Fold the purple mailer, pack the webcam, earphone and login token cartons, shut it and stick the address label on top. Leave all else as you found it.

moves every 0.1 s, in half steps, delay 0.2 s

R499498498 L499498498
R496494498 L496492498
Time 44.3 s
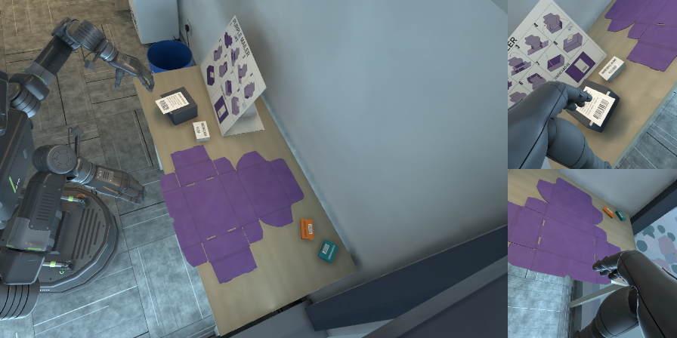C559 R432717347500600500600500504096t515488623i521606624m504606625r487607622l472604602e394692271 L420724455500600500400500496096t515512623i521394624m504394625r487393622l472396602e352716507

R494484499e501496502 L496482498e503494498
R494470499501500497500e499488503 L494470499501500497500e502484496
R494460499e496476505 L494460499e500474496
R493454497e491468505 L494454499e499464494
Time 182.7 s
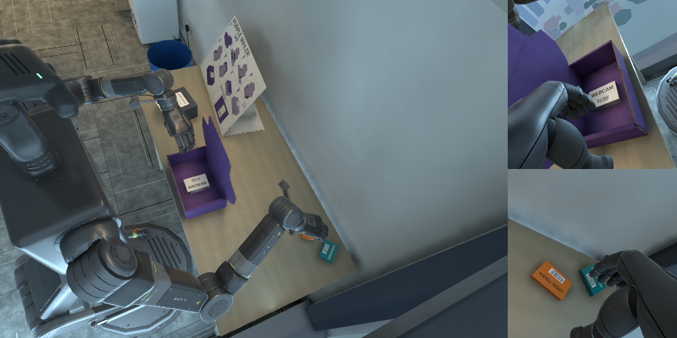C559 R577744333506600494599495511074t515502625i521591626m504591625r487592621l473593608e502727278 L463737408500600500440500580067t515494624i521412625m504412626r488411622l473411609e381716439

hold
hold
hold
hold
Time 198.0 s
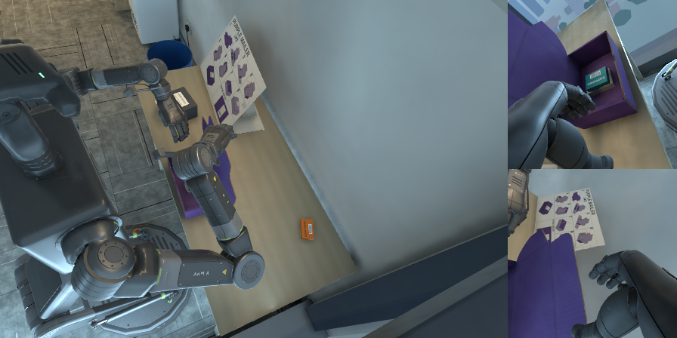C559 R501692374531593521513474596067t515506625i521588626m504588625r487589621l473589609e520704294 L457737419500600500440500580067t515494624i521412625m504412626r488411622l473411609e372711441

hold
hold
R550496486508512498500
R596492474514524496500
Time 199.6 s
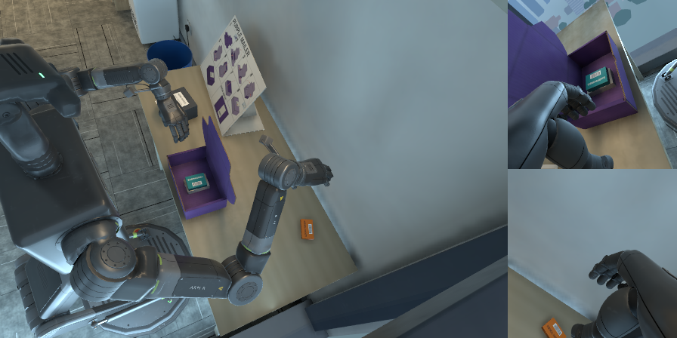C559 R569695353519598508590480539067t515506625i521588626m504588625r487589621l473589609e519707286 L457737419500600500440500580067t515494624i521412625m504412626r488411622l473411609e372711441

R558578476500532512500
R539602479496520509500
R520616483495512508500 L499498498
R508616486496510505500
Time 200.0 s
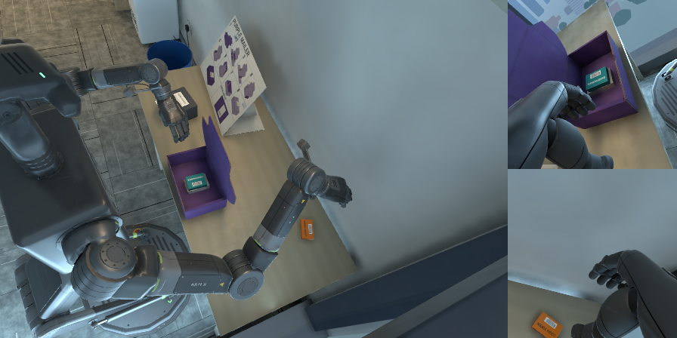C559 R583705348509599506599490513067t515506625i521588626m504588625r487589621l473589609e520706289 L457737419500600500440500580067t515494624i521412625m504412626r488411622l473411609e372711441

R504618488496510505500
R504620488497510507500
R504618488497508507500
R504608488496508505500
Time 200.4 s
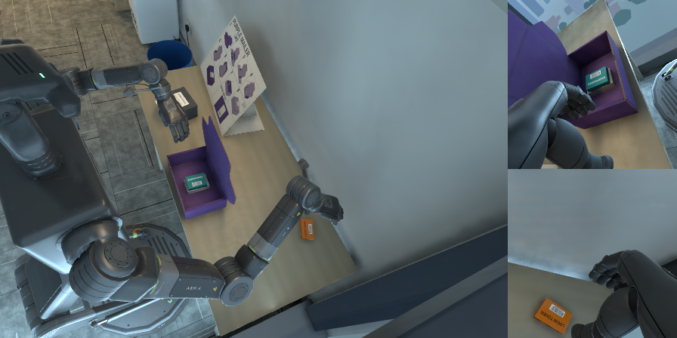C559 R586730345504600502600496505067t515506625i521588626m504588625r487589621l473589609e514715286 L457737419500600500440500580067t515494624i521412625m504412626r488411622l473411609e372711441

R502570492498506504500
hold
hold
hold
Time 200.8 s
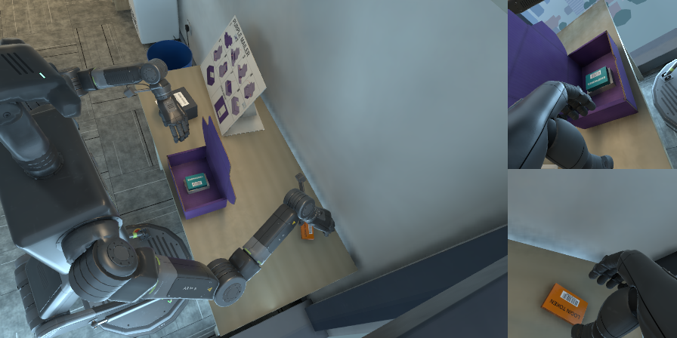C559 R587751343500600500600500499067t515506625i521588626m504588625r487589621l473589609e510720286 L457737419500600500440500580067t515494624i521412625m504412626r488411622l473411609e372711441

hold
hold
hold
R497496499
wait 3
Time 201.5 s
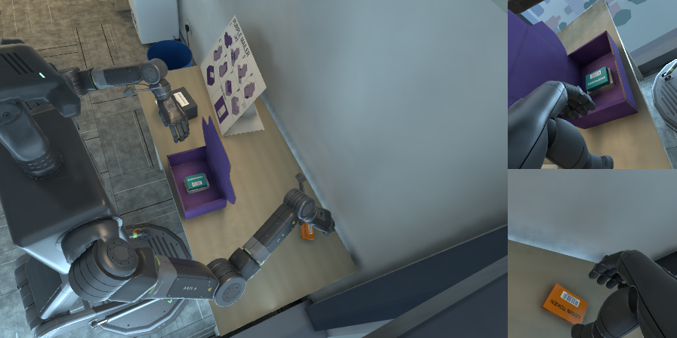C559 R587751343500600500600500499067t515506625i521588626m504588625r487589621l473589609e509720286 L457737419500600500440500580067t515494624i521412625m504412626r488411622l473411609e372711441

R499520498500502500500e500502496
R500542500
R500554500502504499500
R498552501502504499500
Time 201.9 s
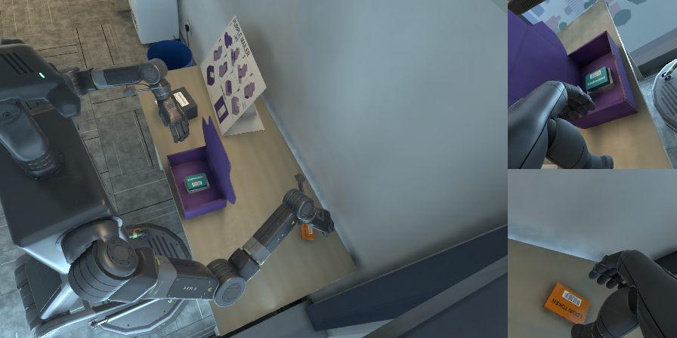C559 R587754343500600500600500498067t515506625i521588626m504588625r487589621l473589609e509720286 L457737419500600500440500580067t515494624i521412625m504412626r488411622l473411609e372711441

R497548499
R499540498
R499524498
hold
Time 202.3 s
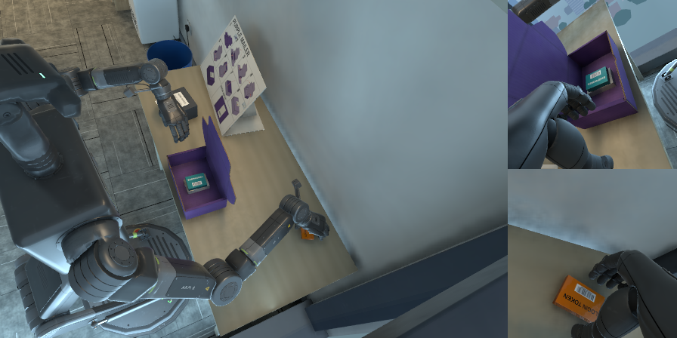C559 R587764343500600500600500497067t515506625i521588626m504588625r487589621l473589609e507723287 L457737419500600500440500580067t515494624i521412625m504412626r488411622l473411609e372711441

hold
R499498498t500501500i500498500m500497500r500497500l500499500
Rt500503500i500496500m500495500r500495500l500497500
Ri500496500m500495500r500495500l499498500
Rt500503500i500496500m500495500r500495500l499501499
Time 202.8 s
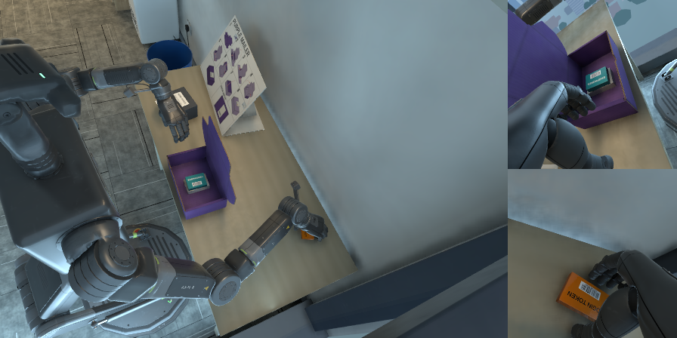C559 R587767343500600500600500497066t515506625i521588626m504587625r487588621l473588610e506723287 L457737419500600500440500580067t515494624i521412625m504412626r488411622l473411609e372711441

Rt500503500i500495500m500495500r500495500l499503498
Rt500503500i500495500m500495500r500495500l499503498
Rt500504500i500495500m500495500r500495500l499508498
Rt500504500i500495500m500495500r500495500
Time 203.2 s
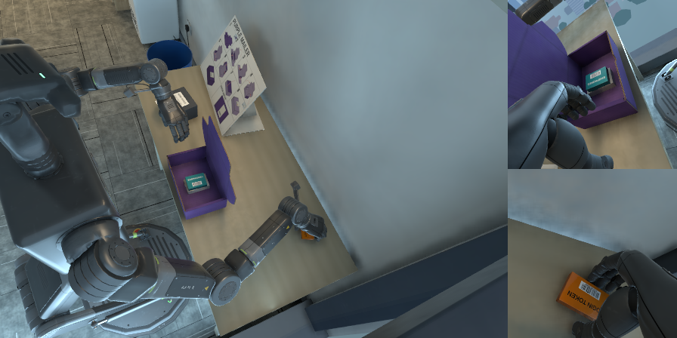C559 R587767343500600500600500497057t515510625i521582626m504581625r487581621l473583611e506723287 L457737419500600500440500580067t515494624i521412625m504412626r488411622l473411609e372711441

Rt500504500i500495500m500495500r500495500
Rt500504500i500494500m500495500r500495500
Rt500505500i500494500m500495500r500495500
Rt500500499i500494500m500499500r500495500
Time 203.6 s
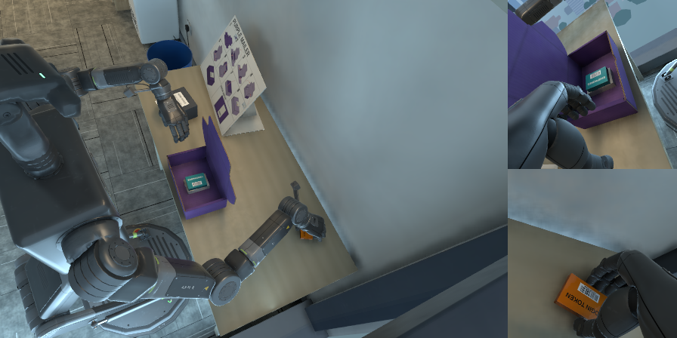C559 R587767343500600500600500497046t515514625i521576626m504574625r487575621l472590609e506723287 L457737419500600500440500580067t515494624i521412625m504412626r488411622l473411609e372711441

Rt500503499i500498499m500499499r500495500
Rt500508499i500498499m500499499
Rt500512499i500498499m500498499r501500500
Rt500511499
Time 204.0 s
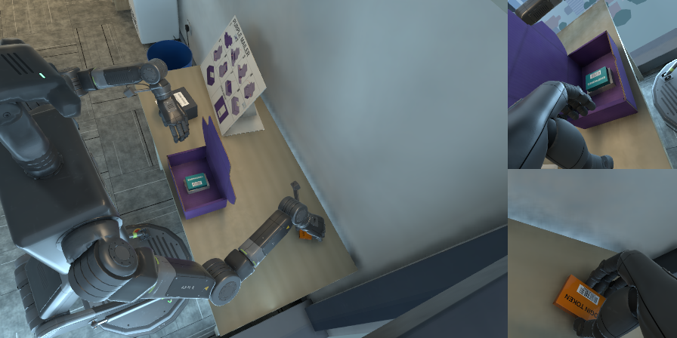C559 R587767343500600500600500497043t515514624i521571626m504572625r487570622l472590609e506723287 L457737419500600500440500580067t515494624i521412625m504412626r488411622l473411609e372711441

Ri499496500r500499500
hold
Rt499508499i500495499m500497499
hold
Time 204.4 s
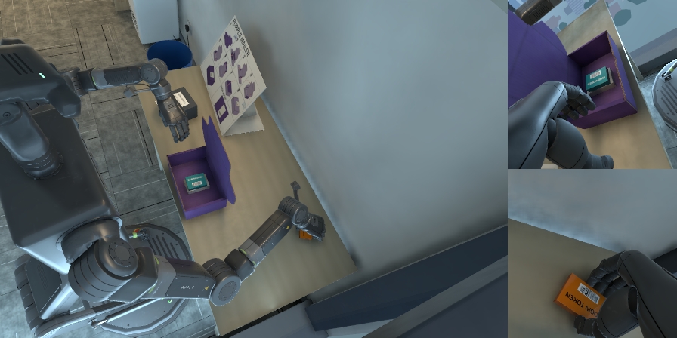C559 R587767343500600500600500497041t516516624i521572625m504572625r488571622l472590609e506723287 L457737419500600500440500580067t515494624i521412625m504412626r488411622l473411609e372711441

R499484498
R499460498
R489440490501500497500
R468432478504500495500
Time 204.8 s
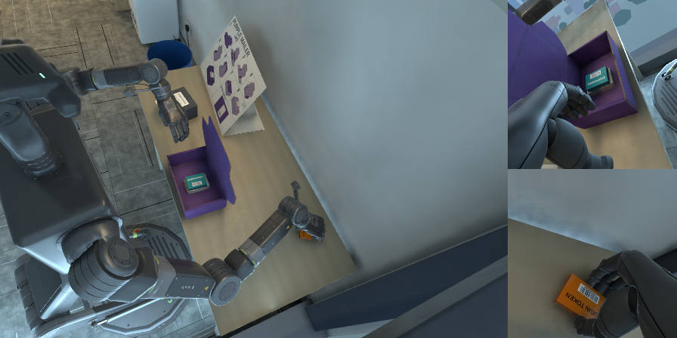C559 R587766343500600500600500497041t516516624i521572625m504572625r487571622l472590609e506723287 L457737419500600500440500580067t515494624i521412625m504412626r488411622l473411609e372711441

R450430465505500492500
R445426464505500492500
R456442471504500495500
R476470484
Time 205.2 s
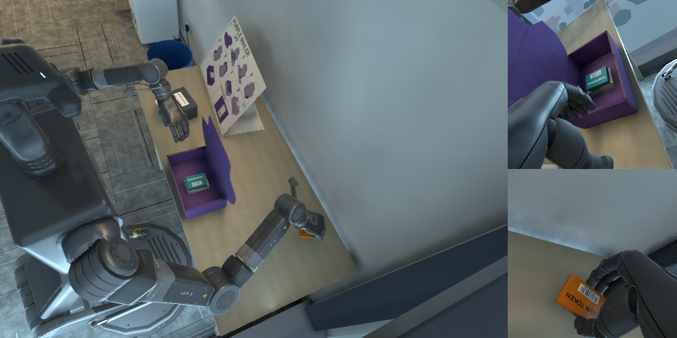C559 R581753340504600502600496497041t515516624i521572625m504572625r487571622l472590609e505725280 L457737419500600500440500580067t515494624i521412625m504412626r488411622l473411609e372711441

hold
hold
hold
hold
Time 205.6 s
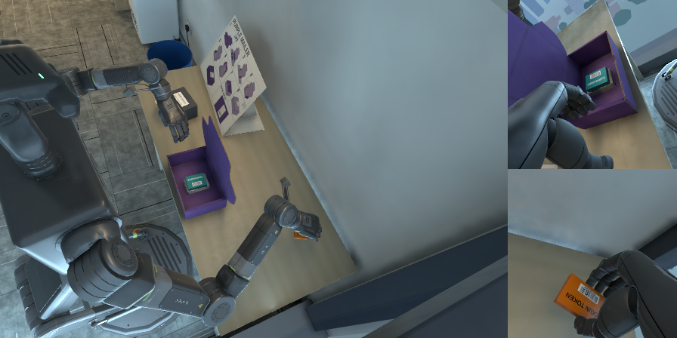C559 R575745336506600504600494497041t515516624i521572625m504572625r487571622l472590609e503726275 L457737419500600500440500580067t515494624i521412625m504412626r488411622l473411609e372711441

hold
B498503498
B491511492
B482522484
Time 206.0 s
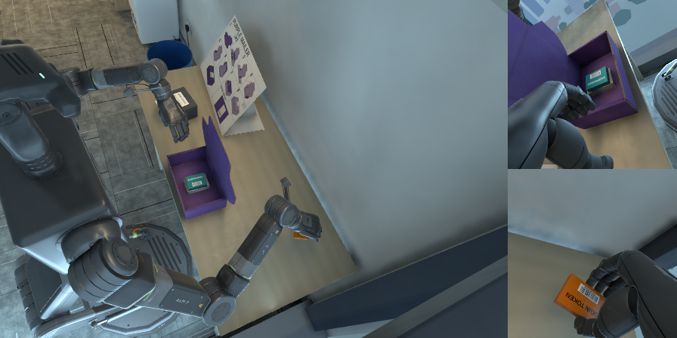C559 R575746336506600504600494496041t515516624i521572625m504572625r487571622l472590609e504726275 L457737419500600500440500580067t515494624i521412625m504412626r488411622l473411609e372711441

B474533476
Rr500497499 B468541471
B465546469
B465546468
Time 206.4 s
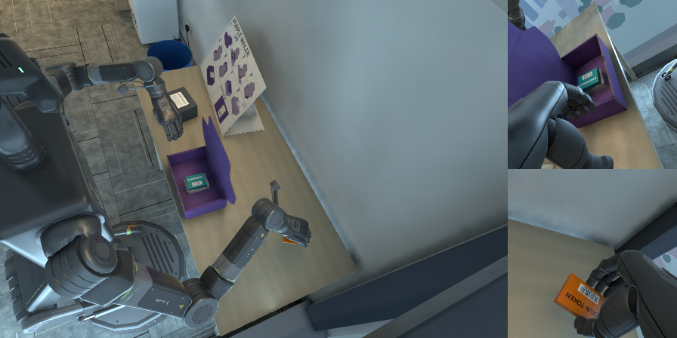C559 R563746331506600504599494491041t515516624i521572625m504572625r487571622l472590609e491726275 L450737420500600500444500583067t515494624i521412625m504412626r488411622l473411609e366711446

B467543469
B473535474
B479527481
B488516489
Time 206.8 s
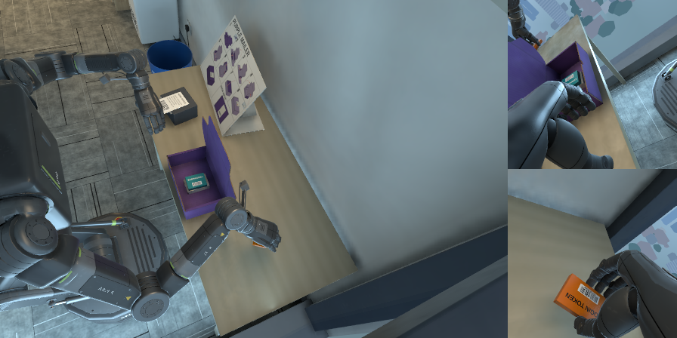C559 R539745327507600503598494482041t515516624i521572625m504571625r487570622l472590609e462726277 L434737427500600500452500588067t515494624i521412625m504412626r488411622l473411609e355711459

hold
hold
hold
hold
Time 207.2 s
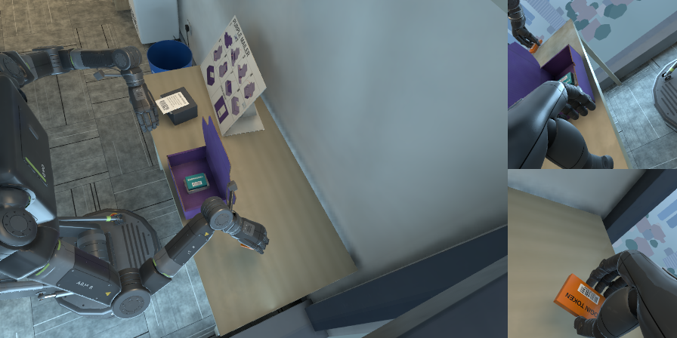C559 R532745326507600503598494479041t515516624i521572625m504571625r487570622l472590609e451726278 L430737428500600500455500589067t515494624i521412625m504412626r488411622l473411609e352711465

hold
hold
hold
hold
